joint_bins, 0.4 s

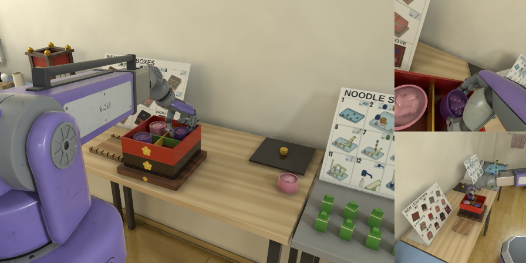R joints -18 79 107 -33 -58 63, 701 129 122, 0 0 -100, 84 -54 0, 52, tips 15 13 122, 24 80 123, 6 80 123, -8 30 67, -18 31 60. Torso joints 691. Base. Camera -148 -381 619, 79 42 -45, 47 -88 0

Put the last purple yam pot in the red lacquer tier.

129 127 126 131 133 122 149 128 122 129 128 133 128 128 132 128 128 128 128 128 128 127 128 128 128 128
